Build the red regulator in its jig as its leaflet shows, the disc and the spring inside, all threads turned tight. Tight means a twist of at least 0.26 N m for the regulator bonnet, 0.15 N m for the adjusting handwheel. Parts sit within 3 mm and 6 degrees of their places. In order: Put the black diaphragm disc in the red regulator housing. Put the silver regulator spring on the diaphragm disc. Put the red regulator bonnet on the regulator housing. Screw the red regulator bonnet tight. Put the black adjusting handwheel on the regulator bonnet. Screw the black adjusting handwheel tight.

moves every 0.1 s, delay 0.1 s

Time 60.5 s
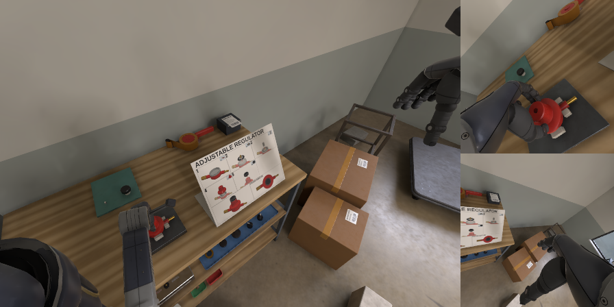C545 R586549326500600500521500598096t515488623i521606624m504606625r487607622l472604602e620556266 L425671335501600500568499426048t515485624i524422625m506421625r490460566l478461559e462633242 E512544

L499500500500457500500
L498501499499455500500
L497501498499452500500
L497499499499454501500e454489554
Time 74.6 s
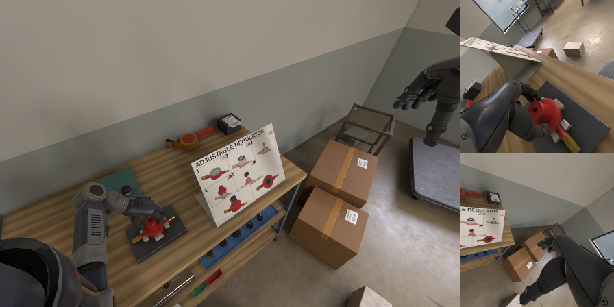C545 R586549326500600500521500598096t515488623i521606624m504606625r487607622l472604602e620556266 L425671335500600500415500448048t515485624i524422625m506421626r490459565l479461559e436633256 E512544

L501500499500448500500
L500499499500448500500
L500499499500448501500
L501500500500449501500e541495483
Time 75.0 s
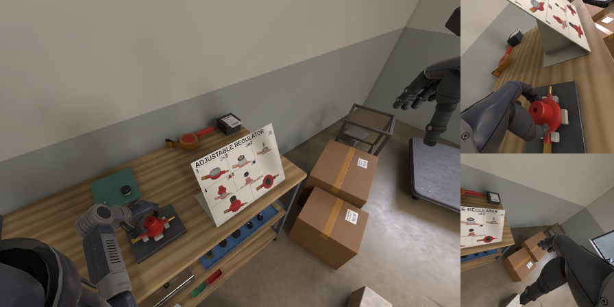C545 R586549326500600500521500598096t515488623i521606624m504606625r487607622l472604602e620556266 L424671335501600499480500402048t515485624i524422625m506421626r490459565l479461559e459634245 E512544

L501500500500453501500
L500500501500457501500e521496494
L501500501500459501500
L500500501500459500500
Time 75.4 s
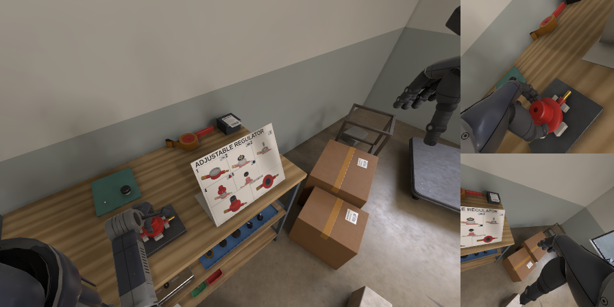C545 R586549326500600500521500598096t515488623i521606624m504606625r487607622l472604602e620556266 L424671335500600500549499413048t515485624i524422625m506421626r490459565l479461559e469632242 E512544

L500500501500460500500
L499500500499463500500
L499501498499467500500
L498502497499469501500
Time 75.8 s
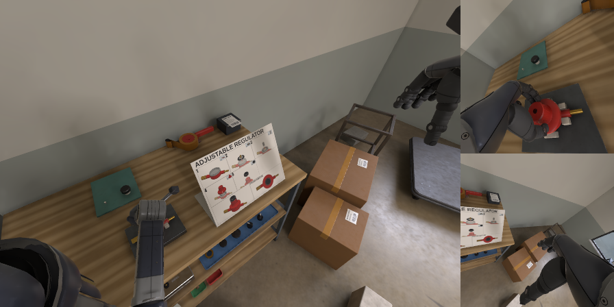C545 R586549326500600500521500598096t515488623i521606624m504606625r487607622l472604602e620556266 L425671336501600500589499455048t515485624i524422625m506421626r490459565l479461559e452635247 E512544

L497502497499467501500
L497500498499463500500
L500498500499464499500e473488545
L502498500499478499500
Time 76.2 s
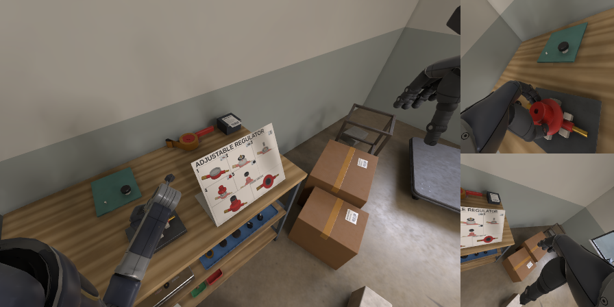C545 R586549326500600500521500598096t515488623i521606624m504606625r487607622l472604602e620556266 L424671335499600501600501506048t515485624i524422625m506421626r490459565l479461559e432631263 E512544

hold
hold
L499499499500500500500
hold
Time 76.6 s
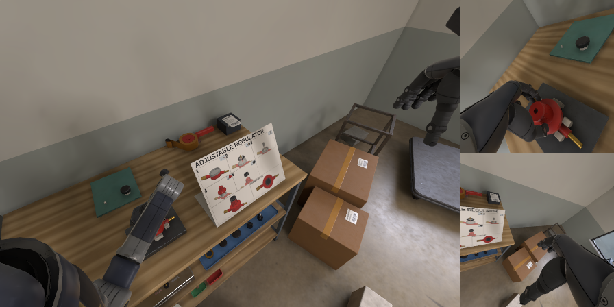C545 R586549325500600500521500598096t515488623i521606624m504606625r487607622l472604602e620556266 L424671335500600500598500519048t515485624i524422625m506421626r490459565l479461559e430630265 E512544

hold
hold
hold
L501500499
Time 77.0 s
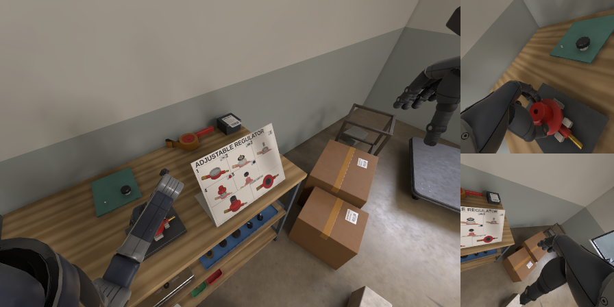C545 R586549325500600500521500598096t515488623i521606624m504606625r487607622l472604602e620556266 L424671335499600500598501519048t515485624i524422625m506421626r490459565l479461559e430630266 E512544

hold
hold
hold
Lt500496500i500504500m500505499
Lt500495500i500505500
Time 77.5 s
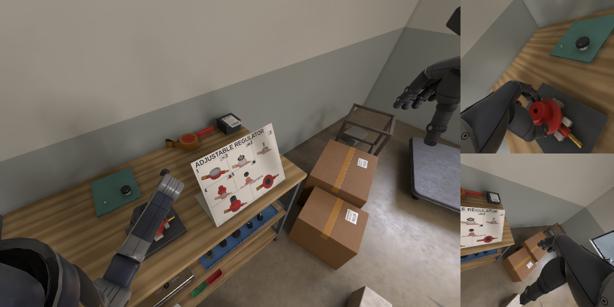C545 R586549325500600500521500598096t515488623i521606624m504606625r487607622l472604602e620556266 L425671335499600500598501519048t515485624i524422625m506421626r490459565l479461559e430630266 E512544

Lm500505500
Lt500496500i500504500m501504500
Lt500496500i500504500m501504500
Lt500501500i500504500m500505500
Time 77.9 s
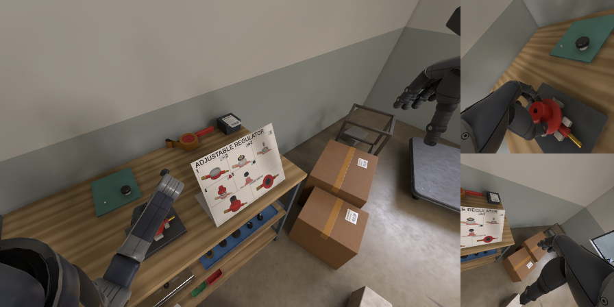C545 R586549325500600500521500598096t515488623i521606624m504606625r487607622l472604602e620556266 L425671335500600500598501519038t515481624i524428625m506427625r490459565l479461559e430630266 E512544

Lt500499500i500499500m500501500
Lt501488498i499504499m499505498r500500499l500500499
Lt502475494i499509498m500510496r500500497l500500497
Lt503468490i498514496m499514495
L500499498500503500500r500500497
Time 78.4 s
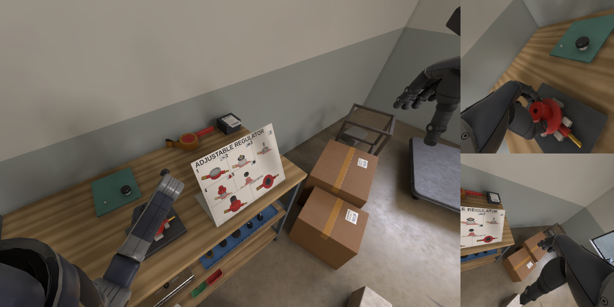C545 R586549325500600500521500598096t515488623i521606624m504606625r487607622l472604602e620556266 L425671335500600500598501519034t515478624i524429625m506429625r490459563l479460557e430630266 E512544

L499500498500519499500t502470490i498515496m499516494r500500497l501499498
L500500498500536499500m500516495l501499498e525511459
L500500498500541500500r500500497l501499498
L501500498501538500500m500515495l500500498
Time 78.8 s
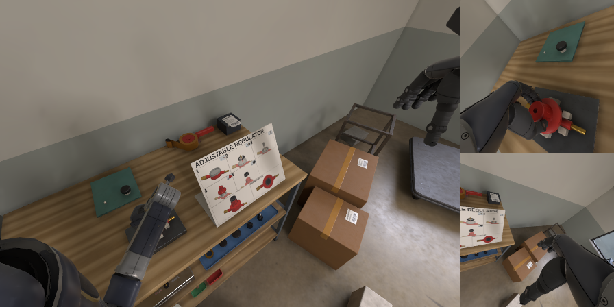C545 R586549325500600500521500598096t515488623i521606624m504606625r487607622l472604602e620556266 L425671335500600499597499475033t517478624i523429625m506430625r490459560l479460555e441634251 E512544

L501499500501536500500t500470490r500499497l500500498
L501499500500537500500
L501500499501540500500t499470490i499516496r500499498l500499498
L500500498501542500500
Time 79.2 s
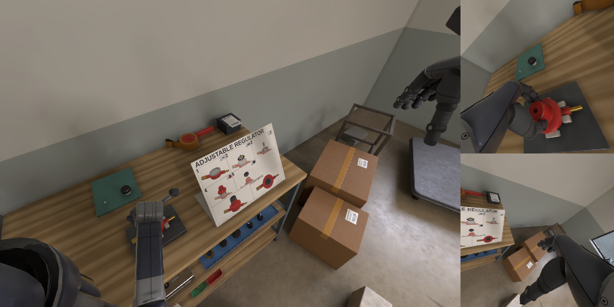C545 R586549326500600500521500598096t515488623i521606624m504606625r487607622l472604602e620556266 L425671335501600499568499426033t516478624i523429625m505429625r490459557l479459553e467632243 E512544

L500500498501543500500
L499500498501544500500r499499499l500499499
L499500498500546500500
L500500499500550500500
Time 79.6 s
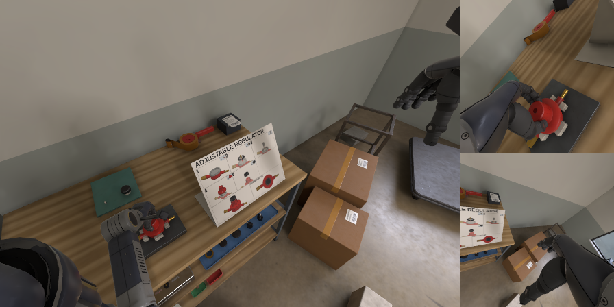C545 R586549326500600500521500598096t515488623i521606624m504606625r487607622l472604602e620556266 L425671335500600500507500400033t515478624i524430625m505429625r490458556l478458551e463633244 E512544

L500500499500552500500
L499500498500553499500
L499500498500553499500e440496522
L499500498500552500500
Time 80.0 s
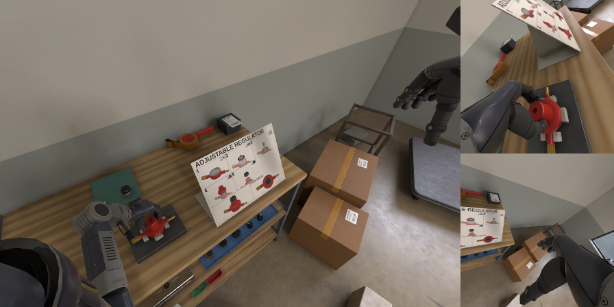C545 R586549326500600500521500598096t515488623i521606624m504606625r487607622l472604602e620556266 L425671335500600500432500426033t515478624i524430625m505429625r490458556l478458551e441634253 E512544

L499500498499552500500
L499500498499552500500
L499500498500552500500
L499500498500551500500
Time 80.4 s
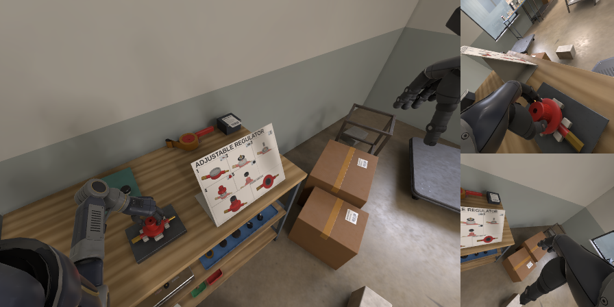C545 R586549326500600500521500598096t515488623i521606624m504606625r487607622l472604602e620556266 L425672335500600500400500497033t516478624i523430625m505430625r490458556l478458551e420626266 E512544

L499500498499545500500
L499500497499538500500t496470490m501514495r500499500
L499500496500532500500t493470490m502513495
L499500496500528500500e492487519
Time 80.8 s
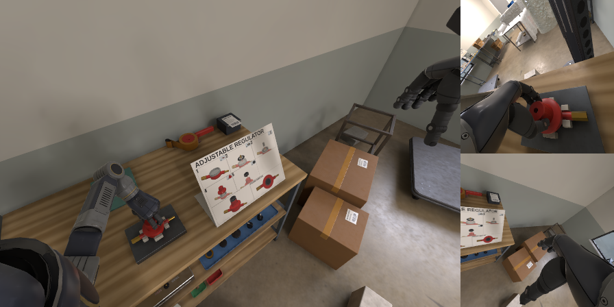C545 R586549325500600500521500598096t515488623i521606624m504606625r487607622l472604602e620556265 L425671335500600500416500554032t522477624i524430625m504431625r490457556l478458551e413619277 E512544

L498500497500518501500t490470490
L498500496499508501500
Lt490471490i499514496
L500500499
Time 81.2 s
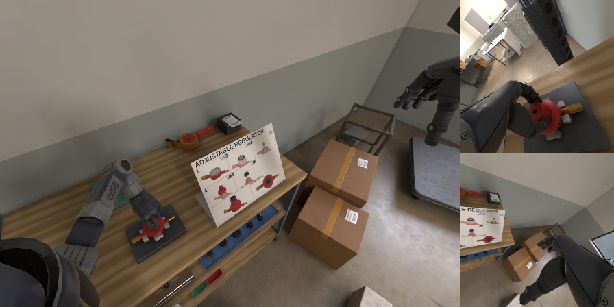C545 R586549325500600500521500598096t515488623i521606624m504606625r487607622l472604602e620556266 L425671334500600500425500566032t519477624i524431625m506430625r490457556l478458551e412616281 E512544

hold
L500500499501506500500
L500500499501513500500t490471490i498513497
L500500500500511500500e496492509
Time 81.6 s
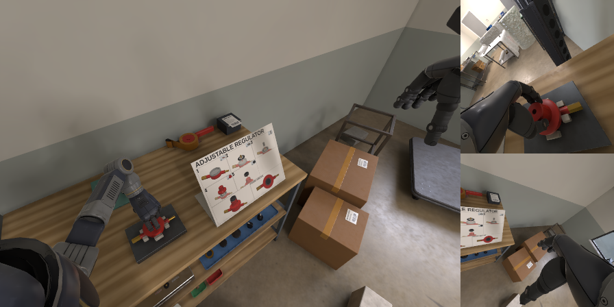C545 R586549325500600500521500598096t515488623i521606624m504606625r487607622l472604602e620556266 L424671334500600500431500572031t519477624i524433625m506429625r490457556l478458551e412616282 E512544

L501500500
hold
Lt488471490i498511497m500516494
Lt490475492i499509497m500514495
Lt495490497i500504499m501506498
Lt500501500i500499500m501500500
L502499500t500502500i500498500m501498500e497496503
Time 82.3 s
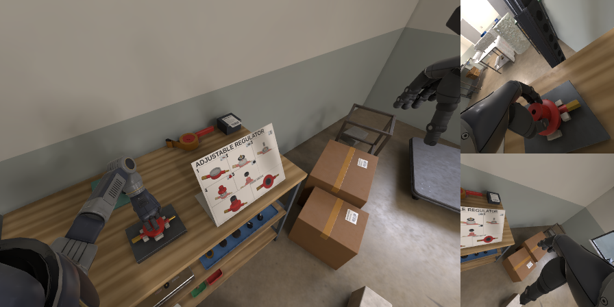C545 R586549326500600500521500598096t515488623i521606624m504606625r487607622l472604602e620556266 L424671334500600500433500574031t519477624i524432625m505429625r490457556l478458551e411614283 E512544

Lt499503500i500497500m500497500
Lt499503500i500496500m500496500
Lt497510500i499489500m500490500r500502503l501502502
Lt496509500i499489500m500493500r500503504l500501503
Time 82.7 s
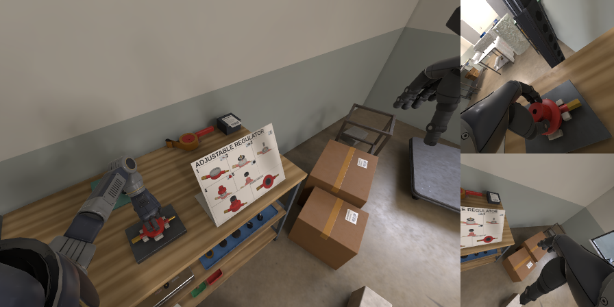C545 R586549325500600500521500598096t515488623i521606624m504606625r487607622l472604602e620556266 L425671335500600500434500575040t520481624i524428625m506425625r490457556l478458551e410614283 E512544

Lt496506500i499493500r500502507l501502505
Lt498501500l500501503
Lr500500504
Ll500500502
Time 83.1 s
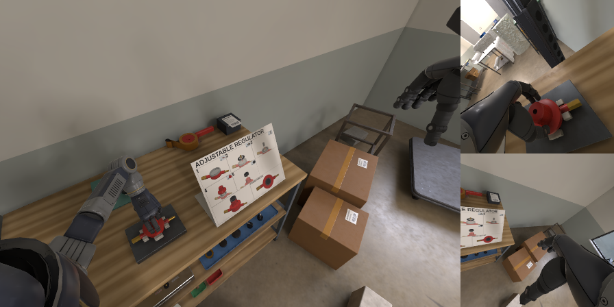C545 R586549325500600500521500598096t515488623i521606624m504606625r487607622l472604602e620556266 L425671335500600500434500575054t516488624i523419625m506419625r490460563l478460556e410614283 E512544

Lt499500500r500500502
Lr500500502e497497502
L500499499l500500502
L499494499e495495502
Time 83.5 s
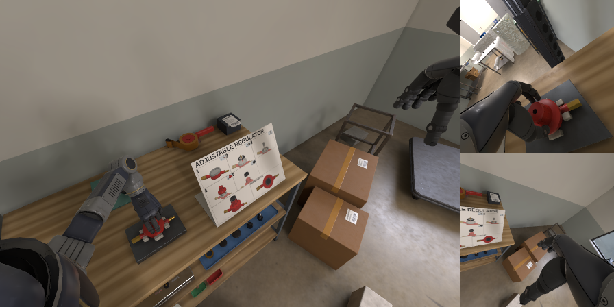C545 R586549325500600500521500598096t515488623i521606624m504606625r487607622l472604602e620556266 L425671335500600500434500575054t515488624i523419625m506419625r490460566l478460558e409613283 E512544

L499488499e491492501
L497481502500493500500l501501501e487488500
L492476507500482500500e483485499
L483480516500470500500e484485498
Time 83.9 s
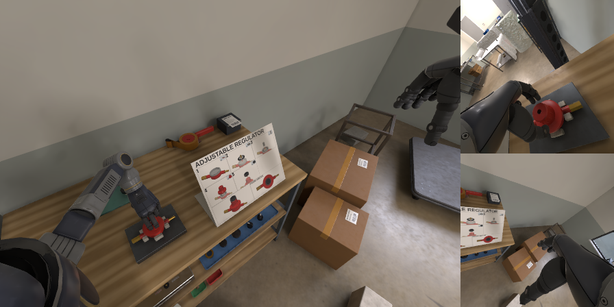C545 R586549325500600500521500598096t515488623i521606624m504606625r487607622l472604602e620556266 L423664336500600500425500566054t515488624i523419625m506419625r490460566l479461559e403608282 E512544

L474489525500460500500e490490498
L470495530501455500500e494495498
L470498530501454500500e497499496
L470499530501454500500e500503496
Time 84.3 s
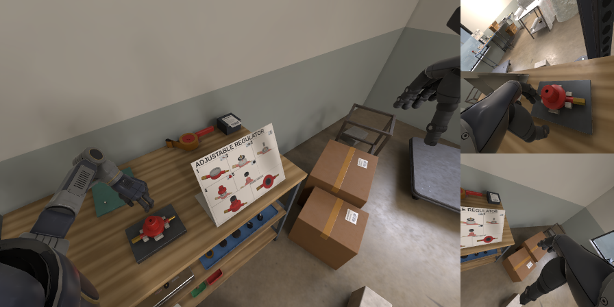C545 R586549325500600500521500598096t515488623i521606624m504606625r487607622l472604602e620556266 L411661349500600499400500506054t515488624i523419625m506419625r490460566l479461560e400605281 E512544

L470501530501454500500
L471503529500454501500
L470504529500454501500
L470505530501454501500
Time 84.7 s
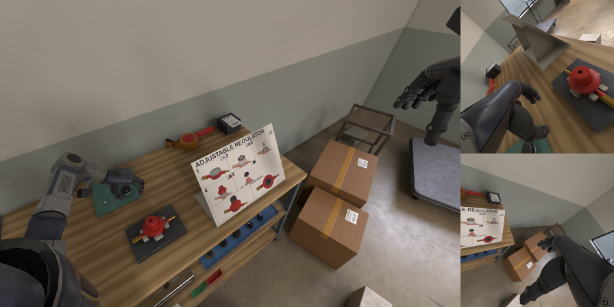C545 R586549325500600500521500598096t515488623i521606624m504606625r487607622l472604602e620556266 L397662363500600499421500439054t515488624i523419625m506419625r490460566l479461560e401607279 E512544

L470506530501454501500
L472508529501454501500e504505500
L473510527501454502500e504503502
L478512522501455502500
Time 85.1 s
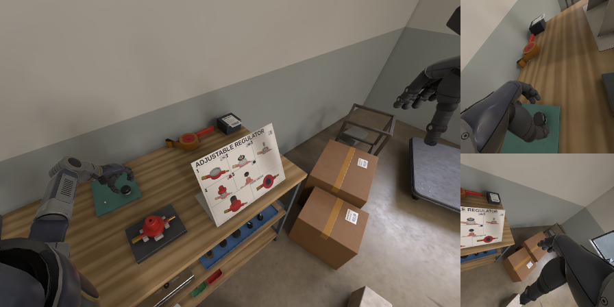C545 R586549325500600500521500598096t515488623i521606624m504606625r487607622l472604602e620556266 L384665376501600499480499402054t515488624i523419625m506419625r490460566l479461560e402609279 E512544

L485513517501456501500e514509507
L492514510501463501500e517511507
L497512504501472502500e515510505
L500508500500483502500e509506503
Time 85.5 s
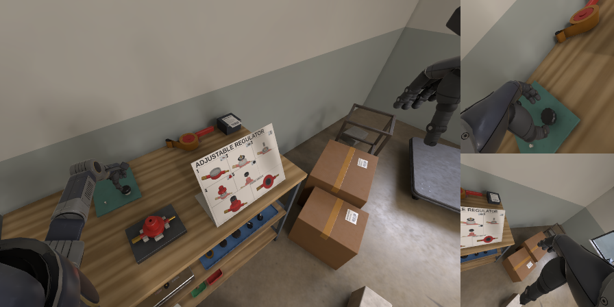C545 R586549325500600500521500598096t515488623i521606624m504606625r487607622l472604602e620556265 L379671381501600500536500407054t515488624i523419625m506419625r490460566l479461560e408613281 E512544

hold
L501501498500499501500
hold
hold
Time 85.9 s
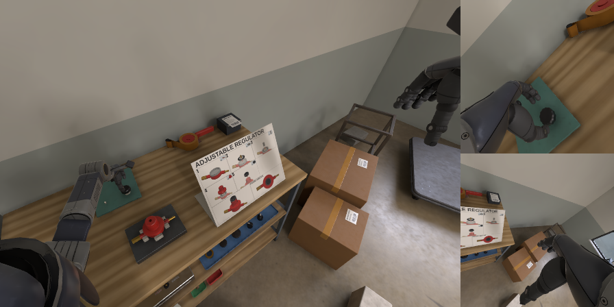C545 R586549325500600500521500598096t515488623i521606624m504606625r487607622l472604602e620556266 L379672381500600500541500409054t515488624i523419625m506419625r490460566l479461560e409614282 E512544

L500505498
L500513497
L500517497
L500517498
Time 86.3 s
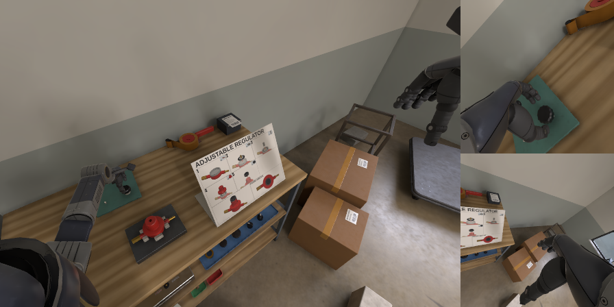C545 R586549325500600500521500598096t515488623i521606624m504606625r487607622l472604602e620556266 L379677381500600500541500409054t515488624i523419625m506419625r490460566l479461560e410614282 E512544

L500515499
L500511499
L500505499
hold
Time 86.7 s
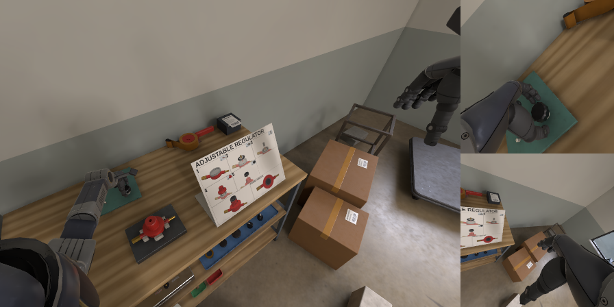C545 R586549325500600500521500598096t515488623i521606624m504606625r487607622l472604602e620556265 L379683381500600500541500409054t515488624i523419625m506419625r490460566l479461560e411614283 E512544

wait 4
L501499498
hold
hold
Lt500498500i500502500m500502500
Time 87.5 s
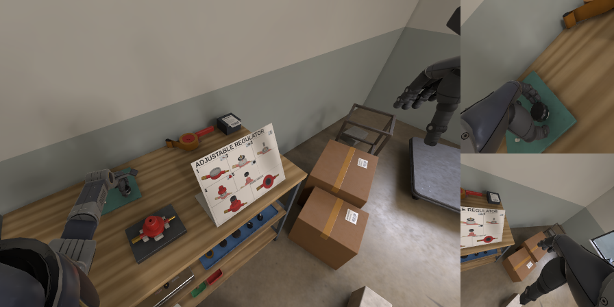C545 R586549325500600500521500598096t515488623i521606624m504606625r487607622l472604602e620556266 L379683381500600500541500409054t515488624i523419625m506419625r490460566l479461560e411614283 E512544

Lt500495500i500505500m500505500
Lt500495500
Lt500495500i500504500m500505500
Lt500496500i500504500m500505500
Lt500496500i500504500m500505500
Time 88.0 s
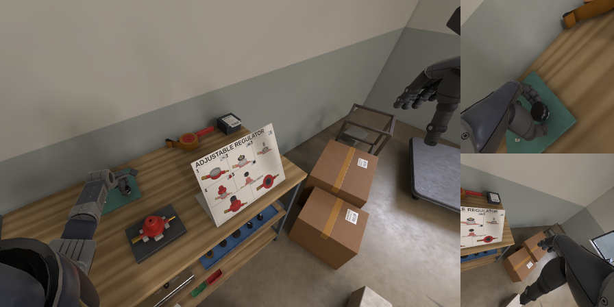C545 R586549325500600500521500598096t515488623i521606624m504606625r487607622l472604602e620556266 L379683381500600500541500409042t515482624i523425625m506425625r490460566l479461560e411614283 E512544

Lt500496500i500504500m501502500
Lt500496500i500504500m501499500
Lt500500501i500499500
Lt501493499i500503500m500506499l500500499
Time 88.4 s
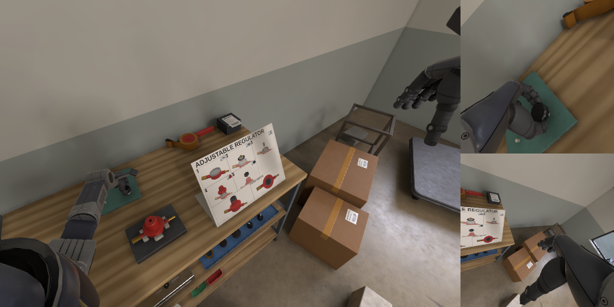C545 R586549325500600500521500598096t515488623i521606624m504606625r487607622l472604602e620556265 L379682381500600500541500409038t515480625i524427625m507425626r490460566l479461560e411614283 E512544

Lt502482496i499508498m499511497r500500497l500500497
Ll501500497
Lt501481495i499510498m500510497r500500497
L501495499t501480494m500511496r500500497l501499497
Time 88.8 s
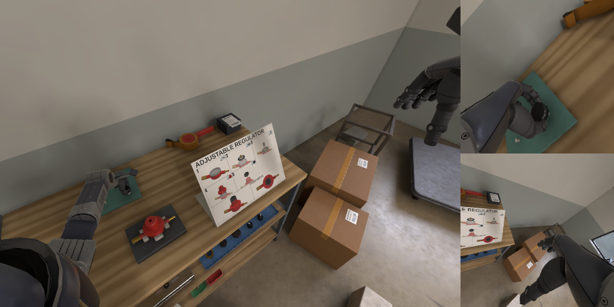C545 R586549325500600500521500598096t515488623i521606624m504606625r487607622l472604602e620556266 L379683381500600500541500409034t516477624i523428625m506427625r490460563l479461557e411614283 E512544

L501489499t501478494i499512498m500513496
L502482498500497500500r500500497
L504476496500493500500t501477493r500499497l500500498
L510472490500489500500t501476493m500513496l500500498
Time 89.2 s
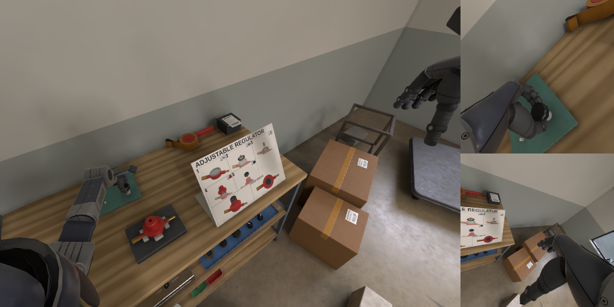C545 R586549325500600500521500598096t515488623i521606624m504606625r487607622l472604602e620556265 L380676380500600500546500411034t516477624i524429625m506428625r490460560l479460554e411615281 E512544

L517470483500485500500t501473492i498513497m500514496r500499497l500500498
L523472476500483500500t502470490i498515496m500516495l500499498e509514483
L527475472499482500500r500499498
L530480470499482500500
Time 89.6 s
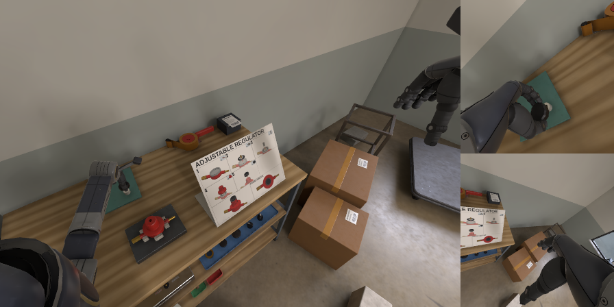C545 R586549325500600500521500598096t515488623i521606624m504606625r487607622l472604602e620556266 L389663371500600500566501425033t515477624i524429625m507428625r490459557l478459551e415622273 E512544

L531484469500482500500r500499499l500499499
L532488468499482499500
L533490468499482499500
L533492467499482500500
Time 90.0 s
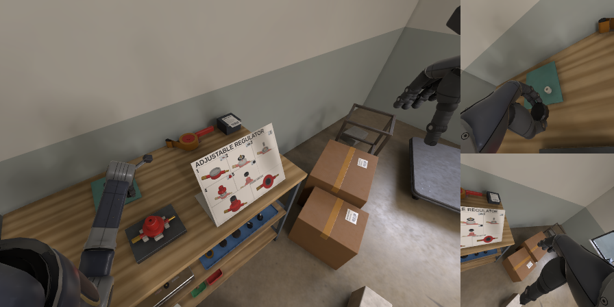C545 R586549325500600500521500598096t515488623i521606624m504606625r487607622l472604602e620556266 L403657357500600501585500447033t515477624i524429625m507428625r490458556l478458551e426629266 E512544

L533494467499482500500
L533496467499482500500e515505493
L533498468499482500500
L529500471499483500500
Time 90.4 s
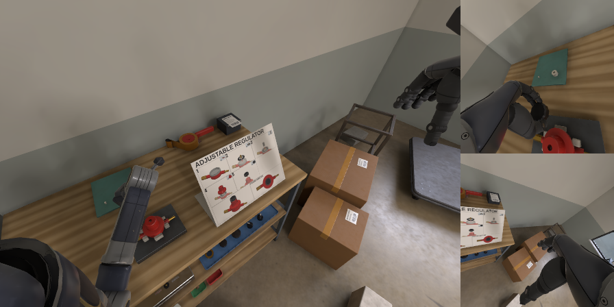C545 R586549325500600500521500598096t515488623i521606624m504606625r487607622l472604602e620556266 L417655343499600501596501472033t515477624i524429625m507428625r490458556l478458551e434632262 E512544

L524502476499483499500
L517506483499485499500
L509509490499489500500
L504507495499494500500
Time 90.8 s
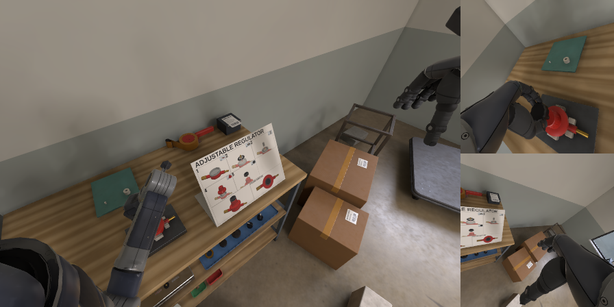C545 R586549326500600500521500598096t515488623i521606624m504606625r487607622l472604602e620556266 L425657336499600501600501495033t515477624i524429625m507428625r490458556l478458551e437633261 E512544

hold
L499500498499499500500
hold
hold
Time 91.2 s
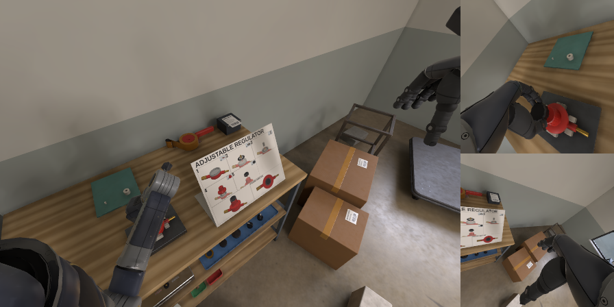C545 R586549325500600500521500598096t515488623i521606624m504606625r487607622l472604602e620556266 L425658335499600500600501497033t515477624i524429625m507428625r490458556l478458551e437633262 E512544

L499502500
L499506500
L499508499500500499500
L499508499
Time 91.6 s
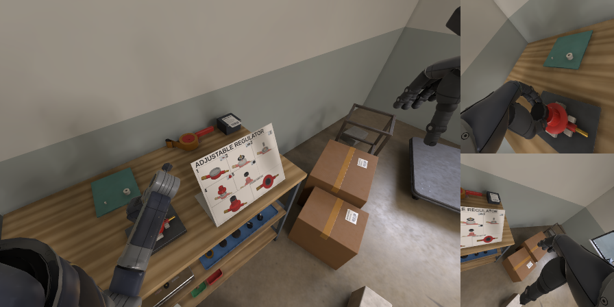C545 R586549325500600500521500598096t515488623i521606624m504606625r487607622l472604602e620556266 L425660335500600499600500497033t515477624i524429625m507428625r490458556l478458551e438633261 E512544

L499507499
L499505499
L500503499
L500501499
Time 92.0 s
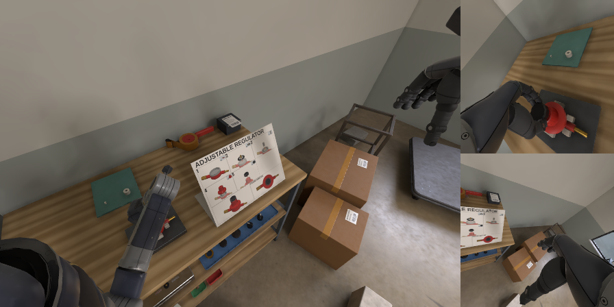C545 R586549325500600500521500598096t515488623i521606624m504606625r487607622l472604602e620556266 L425663335500600499600500497033t515477624i524429625m507428625r490458556l478458551e438633260 E512544

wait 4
L499500499
L498500499
hold
hold
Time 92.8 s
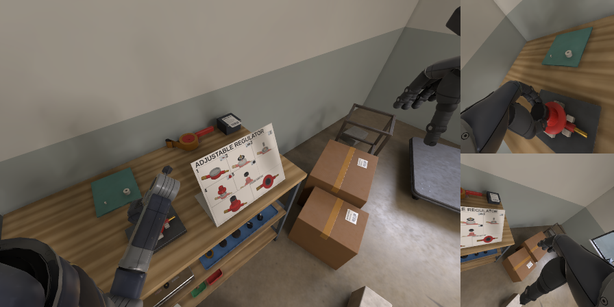C545 R586549325500600500521500598096t515488623i521606624m504606625r487607622l472604602e620556266 L425663335500600499600500497033t515477624i524429625m507428625r490458556l478458551e438633260 E512544

L500501499
L499503499
L499503499
L499502499500504500500
